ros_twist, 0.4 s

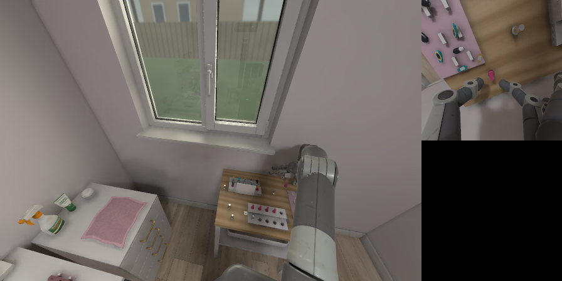R 772 -113 70, 1 6 -100, 28 96 6, 32, tips 0 -29 176, 30 124 157, 0 26 178, -30 121 160. Base. Camera 21 187 891, 74 28 -62, 35 -94 0

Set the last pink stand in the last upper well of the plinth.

twist: {linear: {x: 0.000, y: 0.001, z: -0.006}, angular: {x: 0.00, y: 0.00, z: 0.00}}
gripper: {position: 0.027}
thumb: {thumb_x: 0.000, thumb_y: 0.010, thumb_z: 0.000}
index: {index_x: 0.000, index_y: 0.000, index_z: 0.000}
middle: {middle_x: 0.000, middle_y: -0.011, middle_z: 0.001}
ring: {ring_x: 0.000, ring_y: 0.000, ring_z: 0.002}
cmd_vel: {linear: {x: 0.000, y: 0.000}, angular: {z: 0.000}}
